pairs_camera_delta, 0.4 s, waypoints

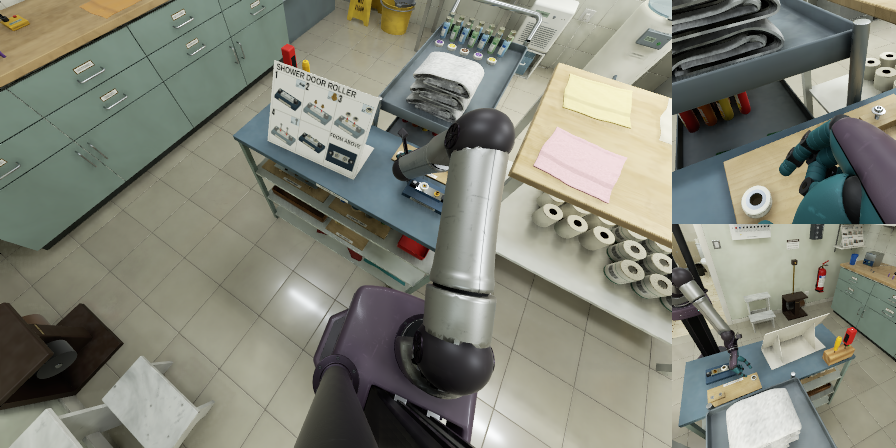R 273 -272 959, -21 -27 94, 95 -28 14, 27, tips 15 18 124, 15 76 125, 6 44 74, -10 40 66, -21 39 59. Base. Camera 1580, 0 -44 -90

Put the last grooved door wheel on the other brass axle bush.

position x=-2 y=-14 z=+47 rotation rx=+0.4 ry=-0.6 rz=-0.3 grip=+1 thumb thumb_x=+0 thumb_y=+0 thumb_z=+0 index index_x=+0 index_y=+0 index_z=+0 middle middle_x=+0 middle_y=+0 middle_z=+0 ring ring_x=+0 ring_y=+0 ring_z=+0 little little_x=+0 little_y=+0 little_z=+0
